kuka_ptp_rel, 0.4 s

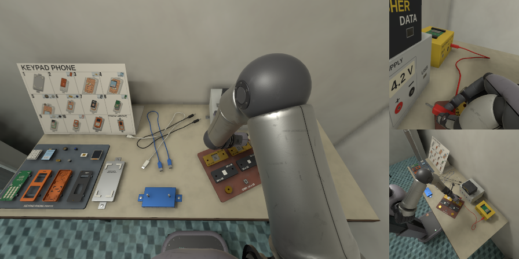R joints 131 -11 12 113 -91 -51 -150, 504 -177 52, 61 -10 -79, -15 -99 1, 0, tips 15 29 104, 14 47 106, 5 38 53, -8 36 47. Torso joints 742. Base. Camera 125 0 587, 61 0 -79, 0 -100 0

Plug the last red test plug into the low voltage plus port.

PTP_REL {A1 -0.14, A2 0.10, A3 -0.34, A4 1.09, A5 -5.85, A6 1.16, A7 1.73}
